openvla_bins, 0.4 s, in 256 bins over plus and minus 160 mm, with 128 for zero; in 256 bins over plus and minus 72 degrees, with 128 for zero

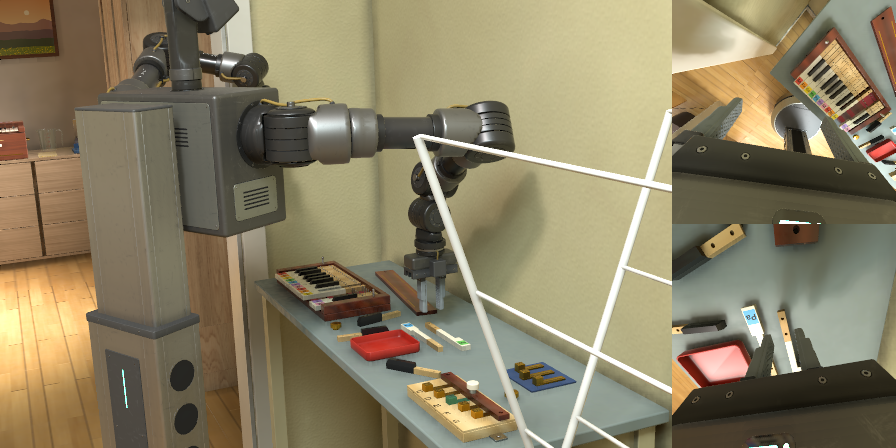R 215 182 1939, 5 97 22, 93 -12 35, 31. L -200 -127 2320, 5 97 22, 78 10 -62, 110. Base. Camera 677, -5 -97 -22

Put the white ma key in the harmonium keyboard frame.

129 132 129 128 128 128 71 128 128 128 128 128 128 255 128 128 128
